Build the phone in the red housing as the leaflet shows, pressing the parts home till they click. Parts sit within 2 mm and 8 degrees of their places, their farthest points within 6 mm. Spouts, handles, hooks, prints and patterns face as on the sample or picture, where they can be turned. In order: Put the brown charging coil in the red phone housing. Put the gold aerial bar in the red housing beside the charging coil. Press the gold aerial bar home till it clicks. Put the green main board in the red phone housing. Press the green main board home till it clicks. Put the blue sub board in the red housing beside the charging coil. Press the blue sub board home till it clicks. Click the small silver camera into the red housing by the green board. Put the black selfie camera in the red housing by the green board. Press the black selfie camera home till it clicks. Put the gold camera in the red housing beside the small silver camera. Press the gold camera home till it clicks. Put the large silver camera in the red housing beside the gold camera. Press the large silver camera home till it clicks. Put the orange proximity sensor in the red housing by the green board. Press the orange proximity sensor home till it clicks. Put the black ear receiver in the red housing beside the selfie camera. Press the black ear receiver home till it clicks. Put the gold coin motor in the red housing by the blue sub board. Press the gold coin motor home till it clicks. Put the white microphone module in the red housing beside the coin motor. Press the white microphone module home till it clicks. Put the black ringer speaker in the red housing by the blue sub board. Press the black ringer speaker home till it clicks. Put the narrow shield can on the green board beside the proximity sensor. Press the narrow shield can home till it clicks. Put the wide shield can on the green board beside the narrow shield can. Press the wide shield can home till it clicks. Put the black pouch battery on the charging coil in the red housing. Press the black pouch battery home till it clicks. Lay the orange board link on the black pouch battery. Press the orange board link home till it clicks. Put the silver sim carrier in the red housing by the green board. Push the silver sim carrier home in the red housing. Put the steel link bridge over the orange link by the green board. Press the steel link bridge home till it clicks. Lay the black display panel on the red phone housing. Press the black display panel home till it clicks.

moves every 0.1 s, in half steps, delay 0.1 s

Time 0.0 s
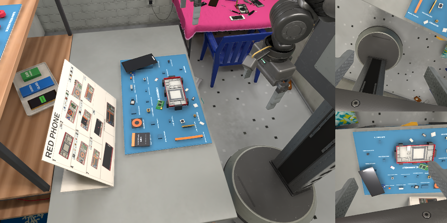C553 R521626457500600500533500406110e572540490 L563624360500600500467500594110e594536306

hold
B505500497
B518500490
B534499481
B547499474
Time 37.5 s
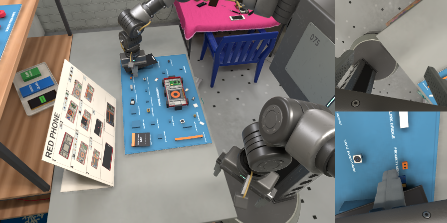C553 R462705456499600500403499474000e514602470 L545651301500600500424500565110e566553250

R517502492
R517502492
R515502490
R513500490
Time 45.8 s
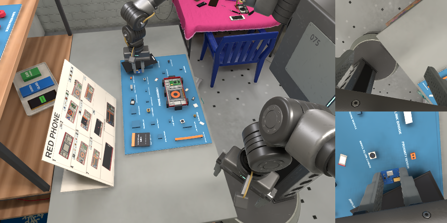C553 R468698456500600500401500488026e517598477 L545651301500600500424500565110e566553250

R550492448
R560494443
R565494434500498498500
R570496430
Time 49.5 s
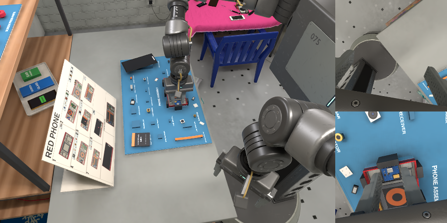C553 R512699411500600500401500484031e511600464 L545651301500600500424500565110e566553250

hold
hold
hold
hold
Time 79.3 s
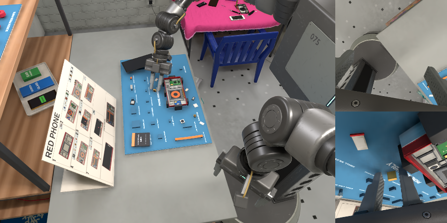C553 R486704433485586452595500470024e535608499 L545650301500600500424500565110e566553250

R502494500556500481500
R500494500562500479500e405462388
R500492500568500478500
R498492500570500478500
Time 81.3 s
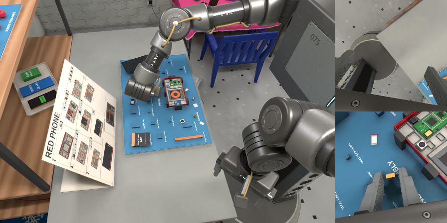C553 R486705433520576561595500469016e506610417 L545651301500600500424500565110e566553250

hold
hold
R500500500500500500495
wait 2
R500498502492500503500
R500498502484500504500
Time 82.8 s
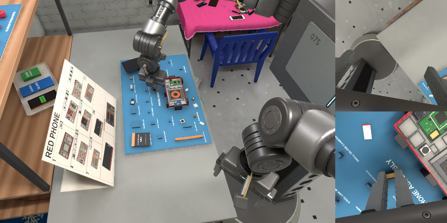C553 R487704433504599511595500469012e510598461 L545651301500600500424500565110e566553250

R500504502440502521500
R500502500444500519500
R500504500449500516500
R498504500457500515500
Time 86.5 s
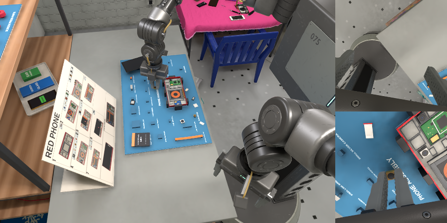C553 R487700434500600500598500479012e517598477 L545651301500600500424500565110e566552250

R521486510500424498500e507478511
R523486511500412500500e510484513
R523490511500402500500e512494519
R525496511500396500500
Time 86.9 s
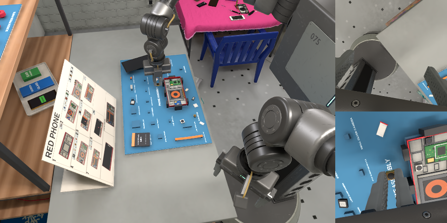C553 R491697436500600500595500531012e519595480 L545650301500600500424500565110e565552250

R526500513500394500500
R525500511500394500500e512504519
R525504509500396500500e512510519
R525506511500404500500
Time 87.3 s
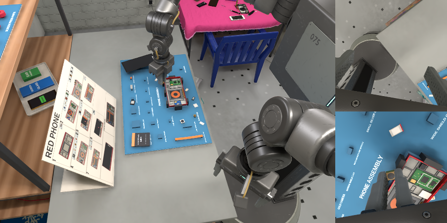C553 R496697438500600500552500585012e521595483 L545650301500600500424500565110e565552250

R523504509500414500500
R517500508500426500500
R513498507500442500500
R511498505500458500500
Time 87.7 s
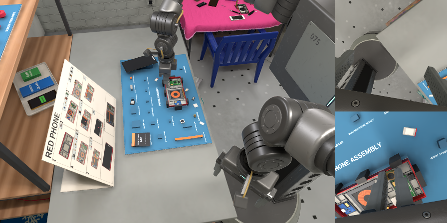C553 R500697440500600500505500600012e523596485 L545650301500600500424500565110e566553250

R506498501500478500500
R502500500500490500500
R500500500
hold
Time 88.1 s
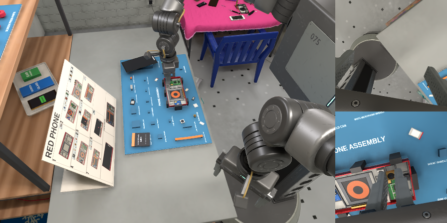C553 R501697440500600500485500599012e524595486 L545651301500600500424500565110e566553250

hold
R500506500
R500512500
R500518500
R500516498
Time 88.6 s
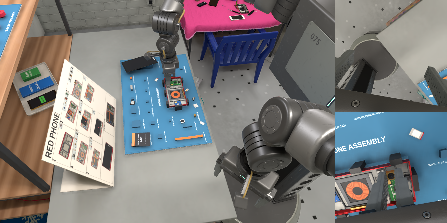C553 R501699440500600500485500599012e523597486 L545651301500600500424500565110e566553250

R500510498
R500504500500500500510
R500500500500500500504
hold
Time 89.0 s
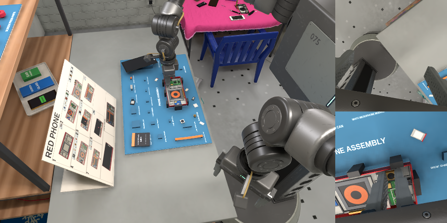C553 R501701440500600500485500599012e523597486 L545651301500600500424500565110e566553250

hold
hold
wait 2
R500494500
R500490500
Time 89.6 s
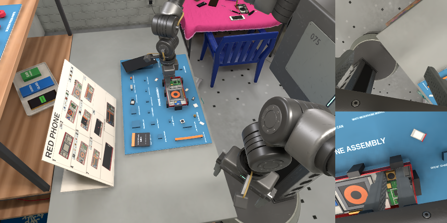C553 R501701440500600500485500599016e523597486 L545651301500600500424500565110e566553250

hold
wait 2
R500500500500500500483
hold
hold
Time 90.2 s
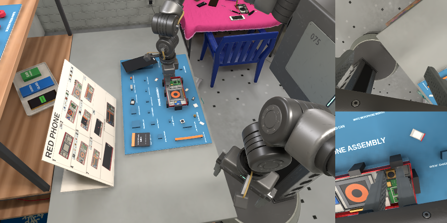C553 R501699440500600500485500599016e523597486 L545651301500600500424500565110e566553250

hold
hold
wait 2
R502504500
R502508500
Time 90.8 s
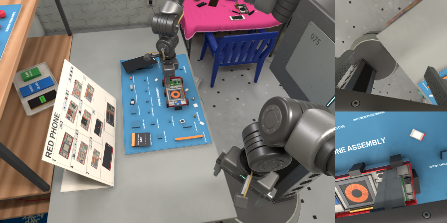C553 R501699440500600500485500599000e523597486 L545651301500600500424500565110e566553250

R500512500
R500510500
R500512500
R500514500
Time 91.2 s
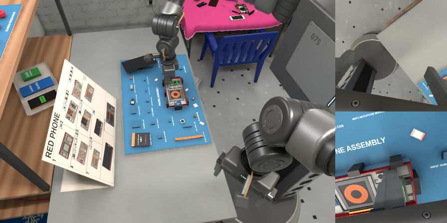C553 R501700440500600500485500599000e523598486 L545650301500600500424500565110e566553250

hold
R500512500
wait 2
R500500500
R500486498
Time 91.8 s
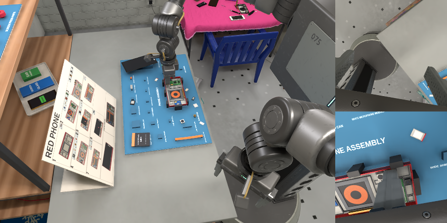C553 R501701440500600500485500599000e523598486 L545651301500600500424500565110e566553250

R505480487500498498500
R509478471500496500526
R516484450500494500500
R521486433500492500500
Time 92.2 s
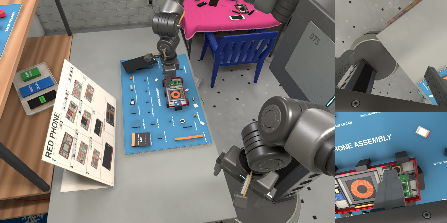C553 R502697435500600500483500598010e521596483 L545650301500600500424500565110e566553250

R525490419500488500500
R528492408500486500500
R531496402500486500500
R532498396500486500500e457502404
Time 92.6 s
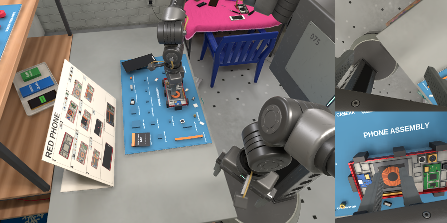C553 R507695418500600500474500597026e514596470 L545650301500600500424500565110e566552250

R532502396500486500500e460502400 Le500502500
R529506402500486500500e467506401
R528510410498488498500e474508410
R525520423500490498500e479518420
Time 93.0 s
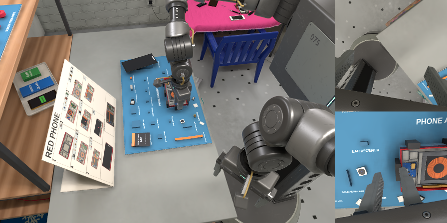C553 R513696401500600501467499594026e508596456 L545650301500600500424500565110e566553250

R519526439498492500500
R515536458500494500500
R507524477
hold
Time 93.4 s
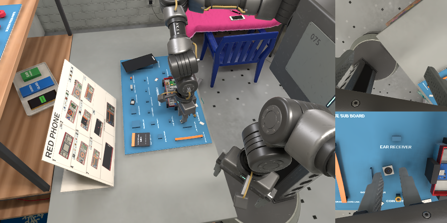C553 R516702390500600500462500593026e506601442 L545651301500600500424500565110e566553250

R500502500
hold
R500500500
R500502500
R500506500
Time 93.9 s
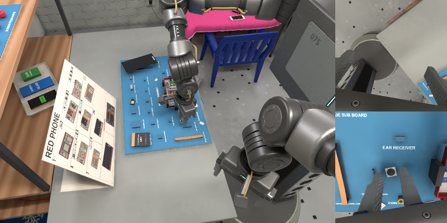C553 R517702390500600500462500592026e505602441 L545650301500600500424500565110e566553250

R500512500
R498512500
R498512500
R498510500
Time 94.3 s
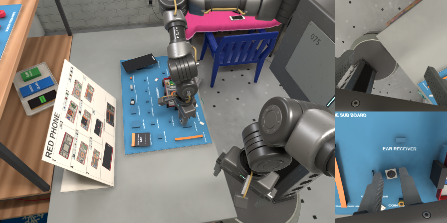C553 R516704390500600500462500593026e505604441 L545651301500600500424500565110e566553250

R500506500500498500500
hold
hold
R500500500500500500484
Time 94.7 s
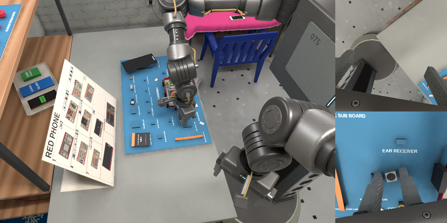C553 R516705390500600500461500592026e505605441 L545651301500600500424500565110e566553250

hold
hold
hold
hold
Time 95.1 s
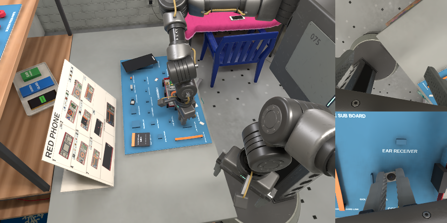C553 R516705390500600500461500592015e505605441 L545651301500600500424500565110e566553250

hold
R502490500498500500494
R500478502
R497462512500502500500
R493456525502504500500
R489464542500506500500
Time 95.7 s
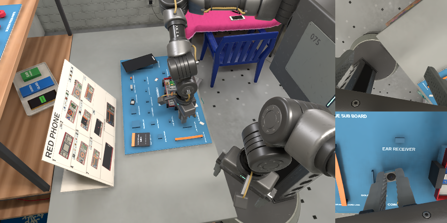C553 R516700391500600500462500592015e506600444 L545651301500600500424500565110e566553250

R482476556500508500500
R480486573500508500500e518482572
R477490583500510500500e523482582
R475494594500512500500e531486591
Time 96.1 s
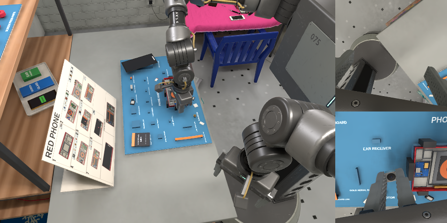C553 R512696403500600500467500594015e509596458 L545651301500600500424500565110e566553250

R473494596500512500500
R473502598502512500500
R471502598502512500500
R473504594500512500500
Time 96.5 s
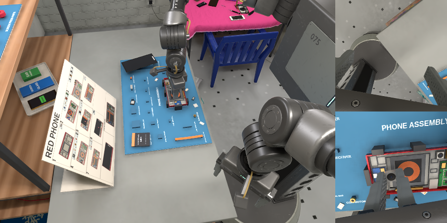C553 R507695421500600500474500597015e516595475 L545651301500600500424500565110e566553250

R474506590500512502500
R477508579500510502500
R482508569502510500500e529500541
R486506552500508500500e524496531
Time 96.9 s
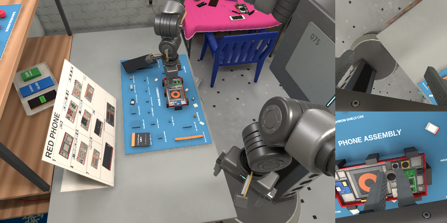C553 R503696436500600500481500598015e522596485 L545650301500600500424500565110e566553250

R488502536
R494500519
hold
hold
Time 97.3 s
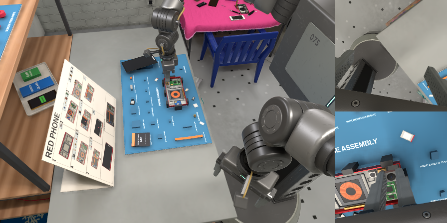C553 R500697444500600500484500599015e526596489 L545650301500600500424500565110e566553250

R500500500
hold
R498502500
R496506502
R496510502500502500500
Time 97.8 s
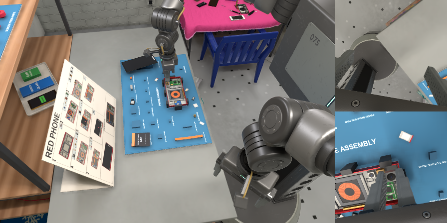C553 R500698444500600500484500599015e526596489 L545650301500600500424500565110e566553250

R498512502
R498510500
hold
hold
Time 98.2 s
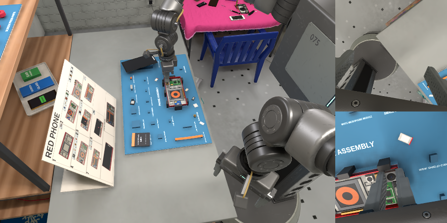C553 R499700445500600500485500599015e526597489 L545651301500600500424500565110e566553250

hold
R502500500
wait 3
R500500500500500500510
R500500500500500500504
hold
hold
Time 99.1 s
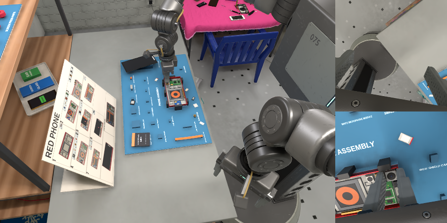C553 R500700445500600500485500599025e526597489 L545651301500600500424500565110e566553250

hold
hold
hold
hold
hold
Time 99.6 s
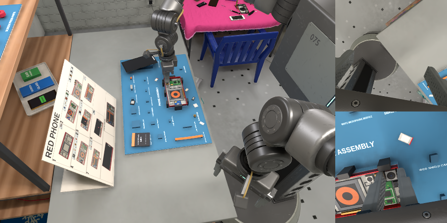C553 R500700445500600500485500599019e526597489 L545651301500600500424500565110e566553250

hold
R500498500
R502496500
hold
R504498500
hold
R502500500502500500480
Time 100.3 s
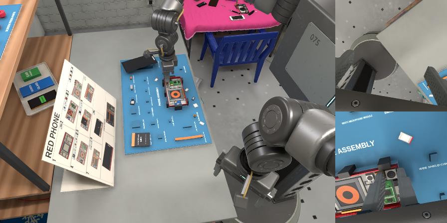C553 R500699445500600500485500599019e526597489 L545651301500600500424500565110e566553250

hold
hold
hold
hold
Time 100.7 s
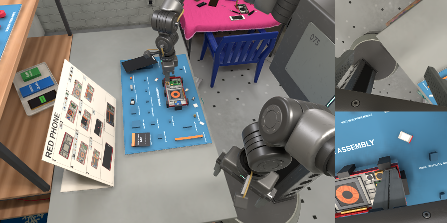C553 R500699445500600501485499599000e526597489 L545651301500600500424500565110e566553250

hold
R500502500
R500504500
R500508500
R500510500
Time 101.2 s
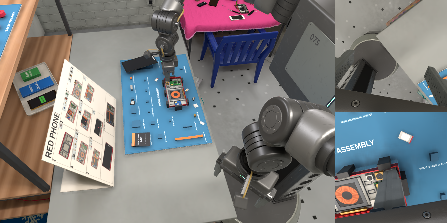C553 R500700445500600501485499599000e525597489 L545651301500600500424500565110e566553250

R500512500
R500512500
R500514500
hold
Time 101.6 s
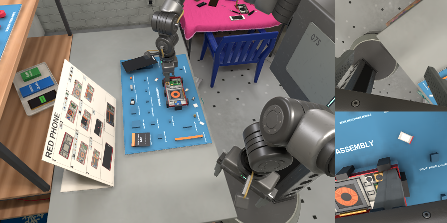C553 R500700445500600501485499599000e525598489 L545650301500600500424500565110e566553250

hold
R500500500
R498488500498502498500
R486480502498514500500
R470478505500532500516
R449482510500556500500
